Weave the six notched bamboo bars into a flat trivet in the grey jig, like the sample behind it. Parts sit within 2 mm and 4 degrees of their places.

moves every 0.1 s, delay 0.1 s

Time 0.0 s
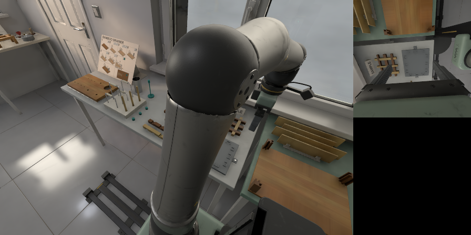C545 R574605347500600500445500416110e510525287

hold
B504500500
B513500500
B525500500
B537499500
B547499500
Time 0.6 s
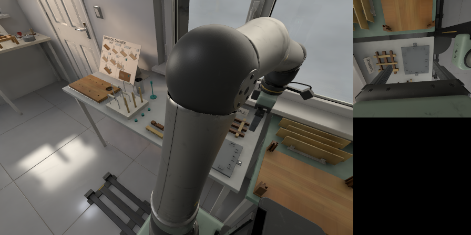C544 R574605348500600500445500416110e510525287

B555500500
B560499499
B563499499
B562500500
B559499500
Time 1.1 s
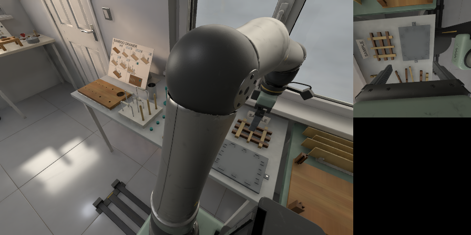C545 R574605348500600500445500416110e510525287

B554499500
B546500500
B536500500
B524500500
B512500500
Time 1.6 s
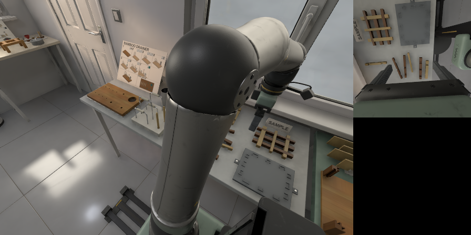C545 R574605347500600500445500416110e510525287

hold
hold
hold
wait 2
R500501500
Re501495501
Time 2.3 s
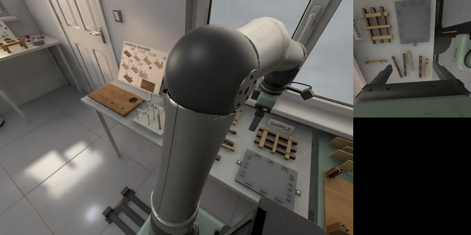C545 R574605347500600500445500416110e510525287

Re501490502
Re502487504
Re502485504
Re503483505
Re503484505
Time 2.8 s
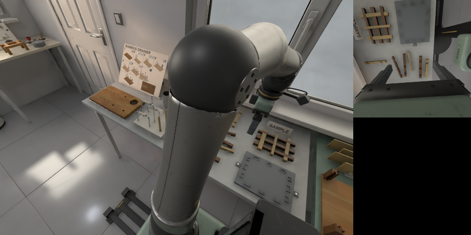C545 R574612347500600500445500416110e511525289

R500500500e503486504
Re502488503
R500499500
hold
hold
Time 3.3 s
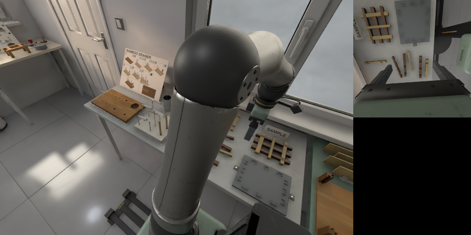C545 R574618347500600500445500416110e512526290

hold
hold
R495505501500500500460
R489511503500500500460
R480520507500501500460
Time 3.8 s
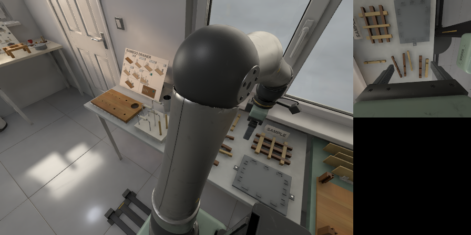C545 R571621348500600500445500416070e511526290

R471529510500501500470
R463537512500501500500
R459541513
R458542514500501500500
R458542514500502500500
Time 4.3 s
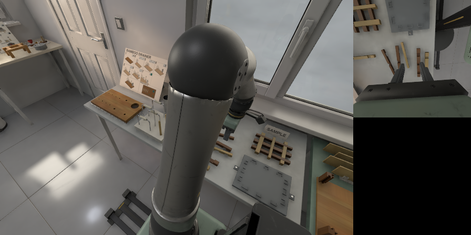C545 R551641355500600499444500417040e510527296

R458543513
R459543513501501500500
R464545512501501500500
R470546510
R481540506500501500500
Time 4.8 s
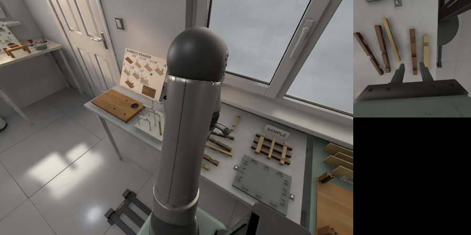C545 R531666361500600500442500419040e509533313

R490531502
R496520501
R499511501
R500504500
R501501500
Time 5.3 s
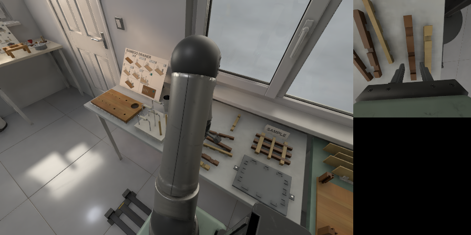C545 R528676362500600500441500419040e510538322

hold
R500500500
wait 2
R499505500
R499511500
R500514500500500501500
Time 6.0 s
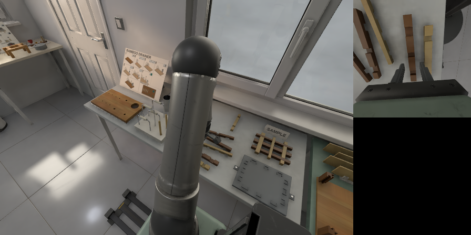C545 R528678362500600500441500419040e511539324

R500514500
R500511500
R499508501
R500504500
hold
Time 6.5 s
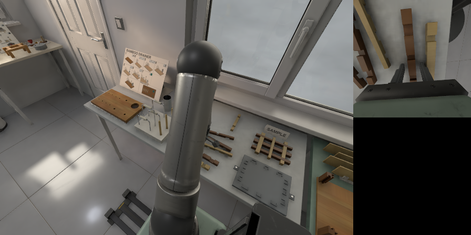C545 R528684362499600500441499419040e513543328

hold
R500500500500500500460
hold
hold
hold
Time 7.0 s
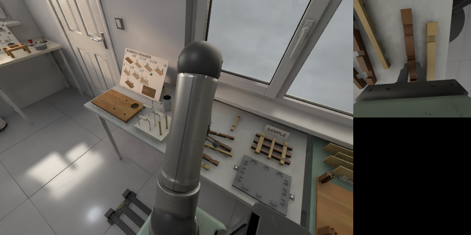C545 R528684362499600500441499419019e513543328

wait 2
R500493500
R500486500
R503478499500502500500
R507474498500506500500
R515476496500514500500
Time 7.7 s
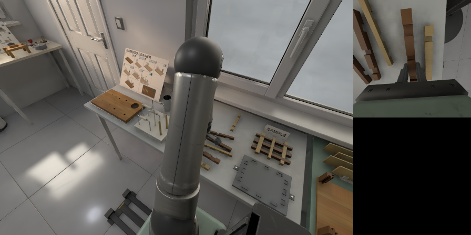C545 R530675362499600500438500422019e511538321

R524482494500523500500
R531488493499531500500
R534491491499537500500
R535494490500539499500
R537497488500539499500
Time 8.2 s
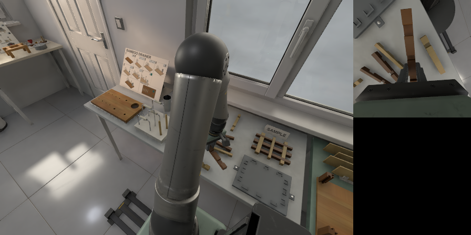C545 R546668357500600500404500471019e512536317

R537499487500540500500
R537499486500540500500
R537499484500539500500
R537500482500539500500
R536500481500539500500
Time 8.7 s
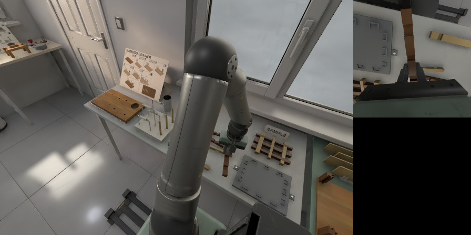C545 R566668349499600500411499545019e518538319

R535500480499539499500
R534500478499539499500
R533500478500539500500
R532500477500540500500
R531500477500540500500
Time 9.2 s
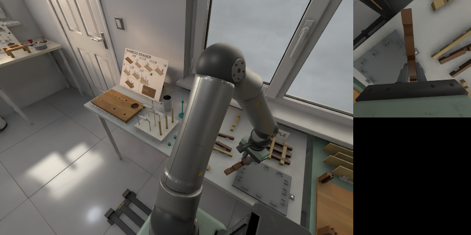C545 R587668336500600500475500597019e525543324

R528500477500539500500
R527501475500539500500
R526502476500538499500
R525503477500535499500
R523507480500527500500
